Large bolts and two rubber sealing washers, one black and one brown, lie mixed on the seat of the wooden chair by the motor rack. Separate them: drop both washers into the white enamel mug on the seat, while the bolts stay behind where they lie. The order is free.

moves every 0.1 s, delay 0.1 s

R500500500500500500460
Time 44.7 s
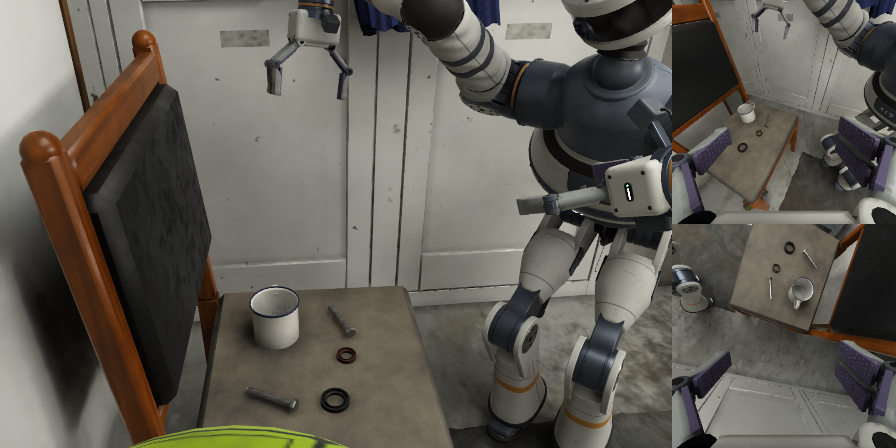C530 R489581509490596474409481464120e536536472 L566577403456548576587502549120e654572374

R499506498498500499460
R498516495494500497460
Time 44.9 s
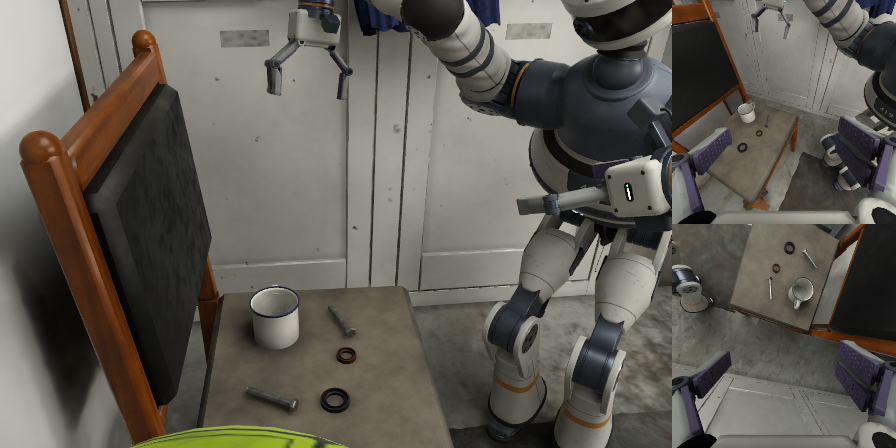C530 R489581509490596474409480464120e536536472 L566577403456548576587502549120e654572374

R498528489490500494460
R499537484487501492460e483511506
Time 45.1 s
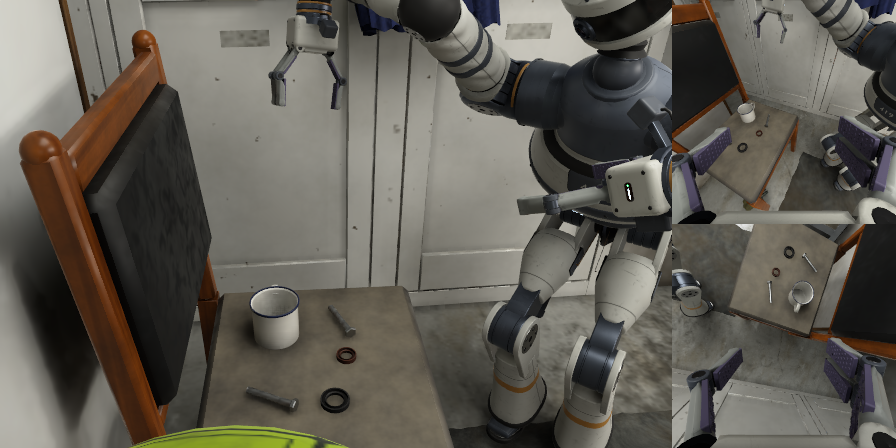C530 R488585508492595469408481465087e535537472 L566577403456548576587502549120e654572374

R502543478485501492470e484514503
R505546474484502492500e485516501
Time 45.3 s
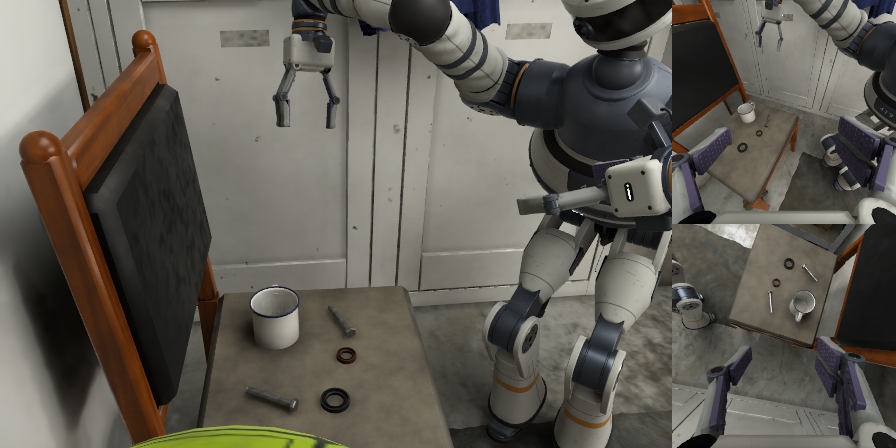C530 R488593504498592461407483467075e532538473 L566577403456548576587502549120e654572374

R508545469484502493500e489516498
R510543464485502493500e493517494
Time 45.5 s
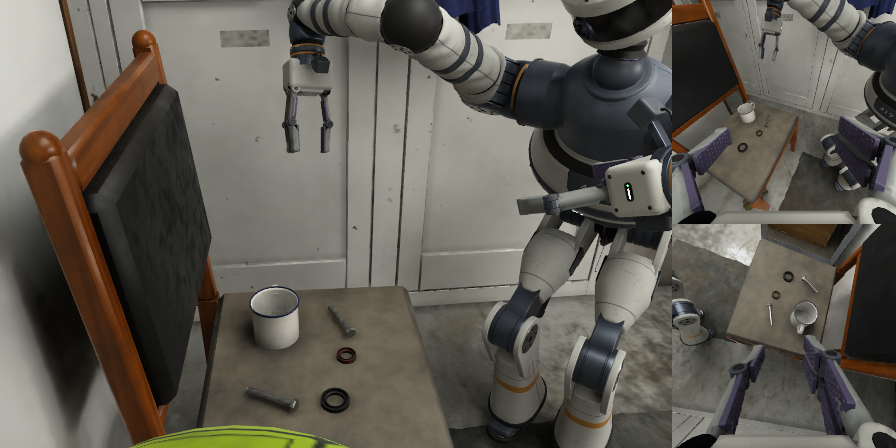C530 R489602499502587451406485469049e529542474 L566577403456548576587502549120e654572374

R512541461486502494500e498508496
R514538459487502495500e501503497
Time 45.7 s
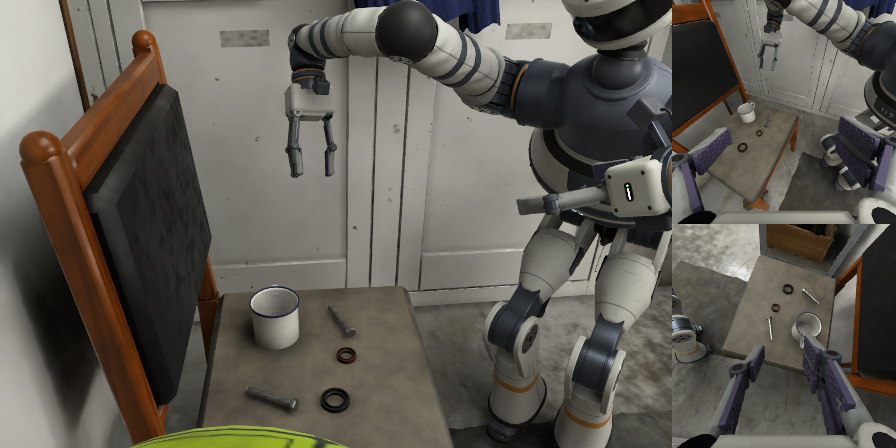C530 R491610492505582442405486472049e527545473 L566577403456548576587502549120e654572374

R516535457488502495500e503504494
R518532456489502495500e504512488
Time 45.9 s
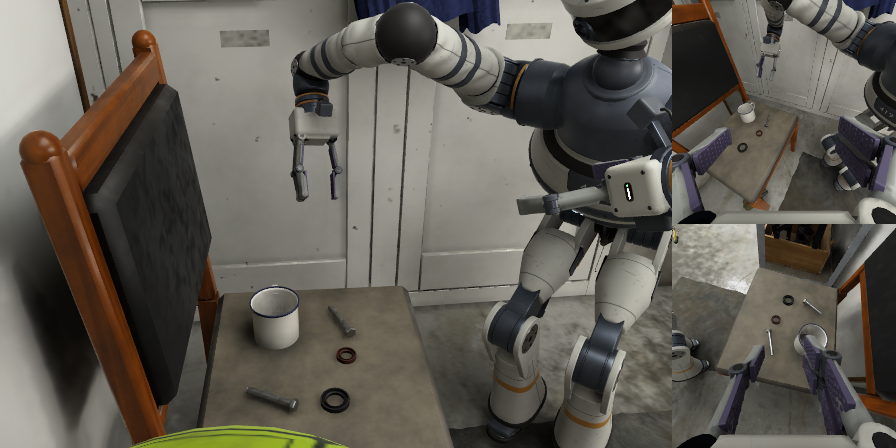C530 R494618483507576435404487474049e527546472 L566577403456548576587502549120e654572374

R520530456490502495500e505515486
R521529456490503495500e506515486
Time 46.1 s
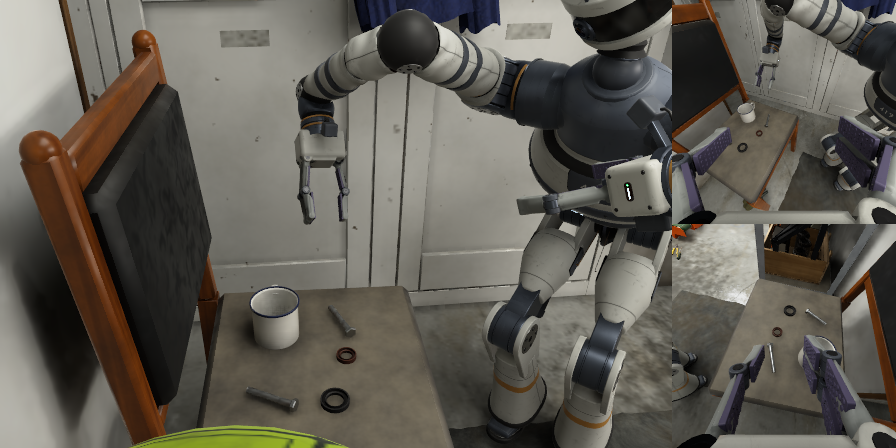C530 R497624475509571430403489476049e527548470 L566577403456548576587502549120e654572374

R522530456491505495500e508515485
R521530456493506495500e510514485
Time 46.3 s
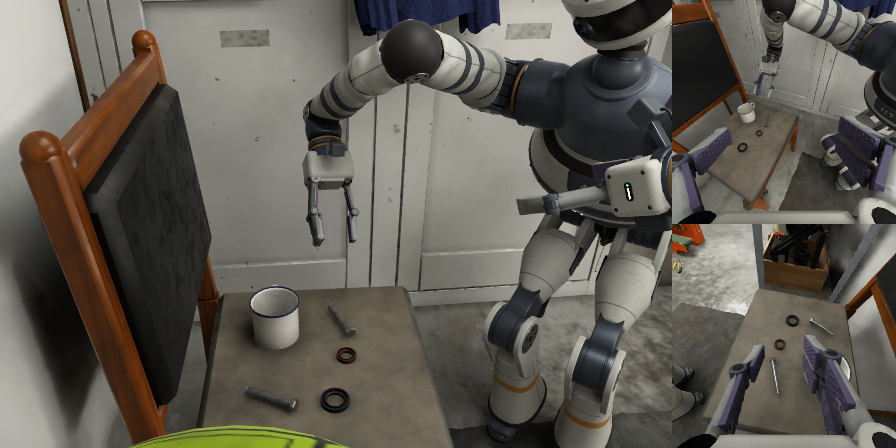C530 R501630466510566425403491479049e529551467 L566577403456548576587502549120e654572374

R519532458496509496500e515514482
R516535460500512498500e520514480
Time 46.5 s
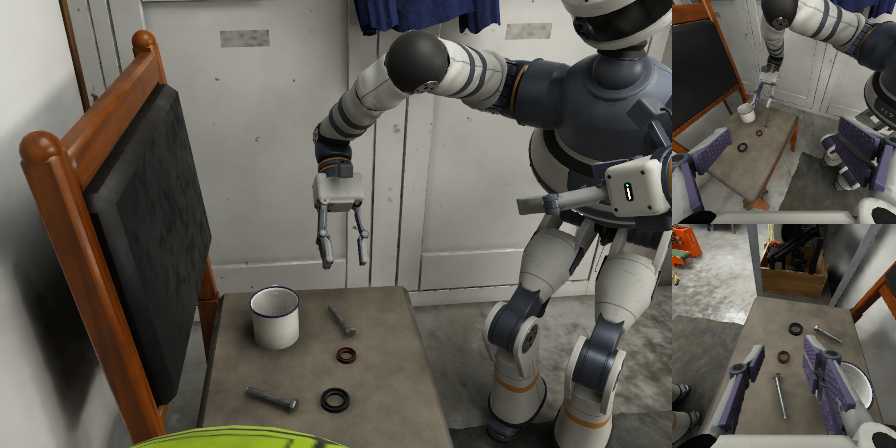C530 R505636457509562422402493484049e530554464 L566577403456548576587502549120e654572374

R510535467505514502500e523510481
R502532476509514504500e523500485
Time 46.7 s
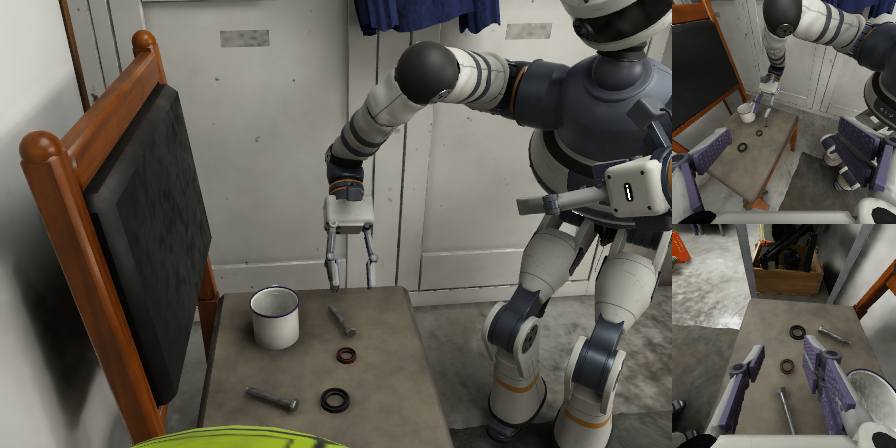C530 R508643450503562422400495492049e534557461 L566577403456548576587502549120e654572374

R496525486511513505500e519494491
R494519493512512505500e516490495
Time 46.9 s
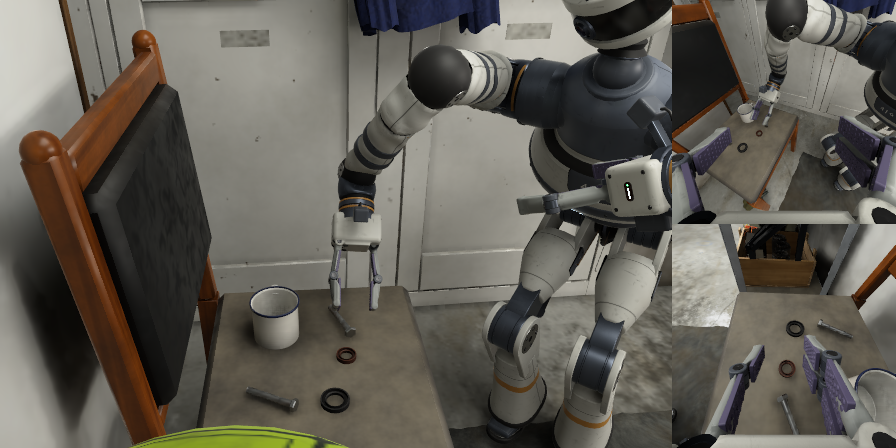C530 R508650446494567426400492501049e538558458 L566577403456548576587502549120e654571374

R494512497511510505500e512488498
R495510500510508503500e509490499
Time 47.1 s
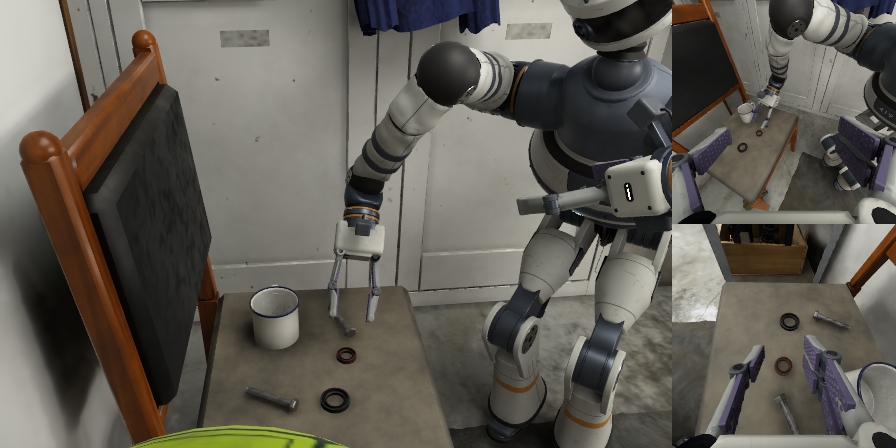C530 R507653444486572432401489508049e541556456 L566577403456548576587502549120e654572374

R497506500507505502500e507494499
R499503500
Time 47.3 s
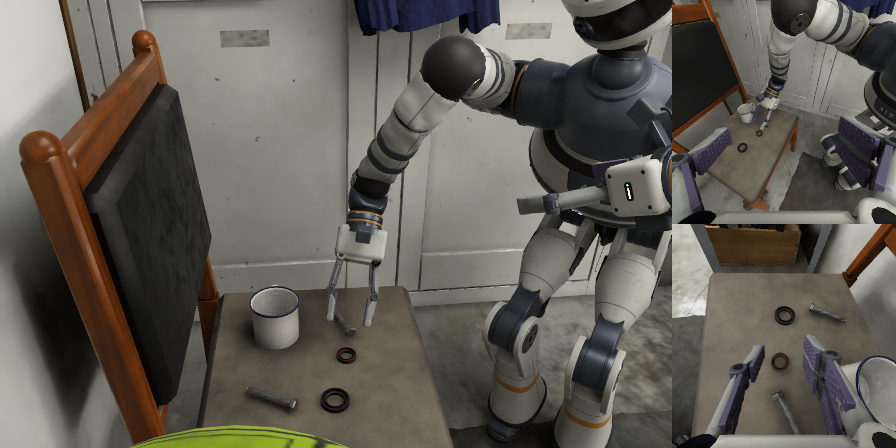C530 R506655444482576437402486512049e542554456 L566577403456548576587502549120e654572374

hold
hold
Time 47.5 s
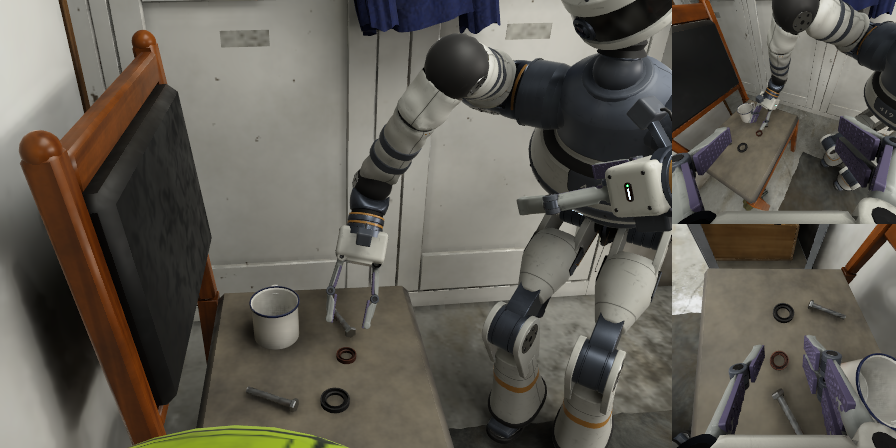C530 R506655444481577439402485513049e543553456 L566577403456548576587502549120e654572374

R500509498e493504502
R499518496e486509504
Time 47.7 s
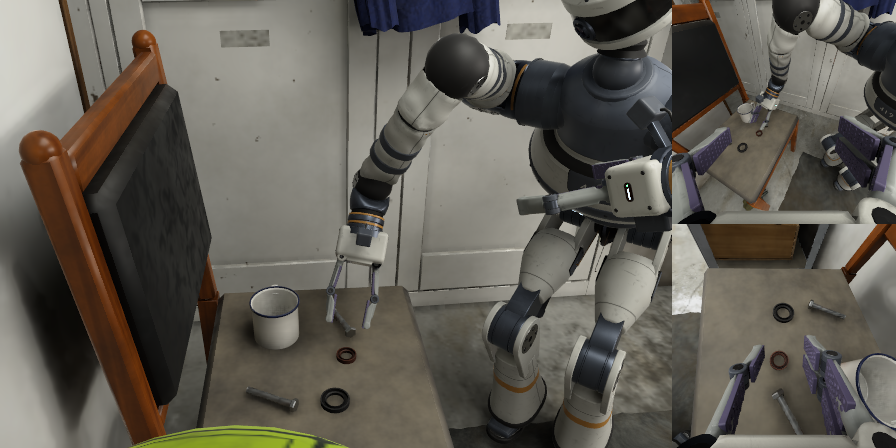C530 R506655444481577439402485512049e543553456 L566577403456548576587502549120e654572374

R499525495e480513506
R499525496500501500500e481513506
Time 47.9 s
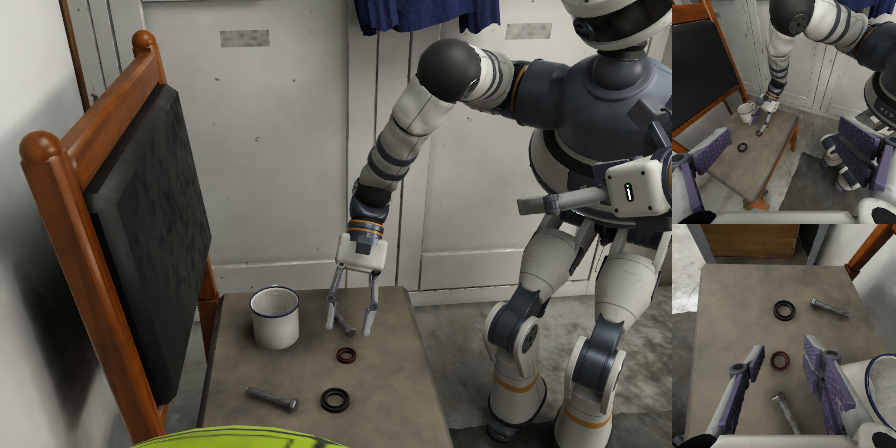C530 R505660443481577439402486512049e541555457 L566577403456548576587502549120e654572374

R499522497e484515505
R499519499e491516501
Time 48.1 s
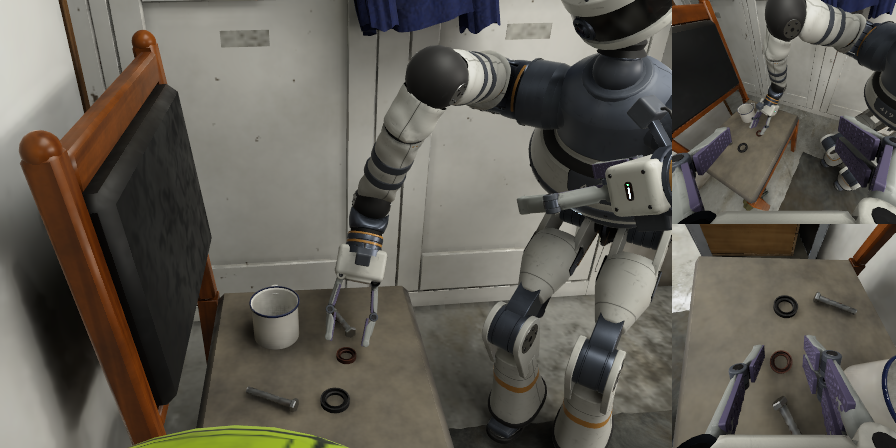C530 R505664442480577439402485513049e537558458 L566577403456548576587502549120e654572374

R500514499
R501510500
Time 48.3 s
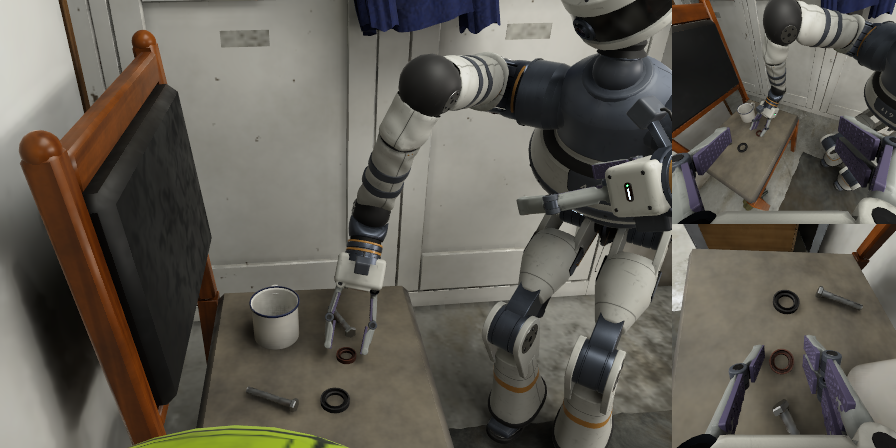C530 R505668442480577439402486513049e535561458 L566577403456548576587502549120e654572374

R500505499
R500502500
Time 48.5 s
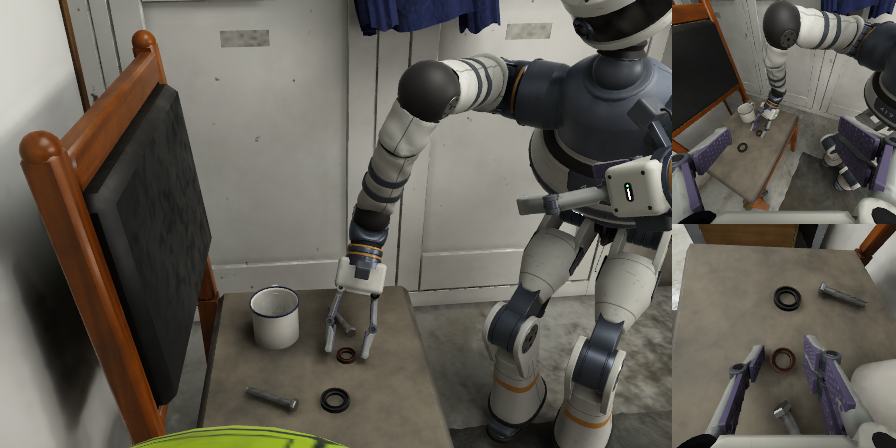C530 R505670442480577439402485513049e534563458 L566577403456548576587502549120e654572374

hold
hold
R500500500500500500460
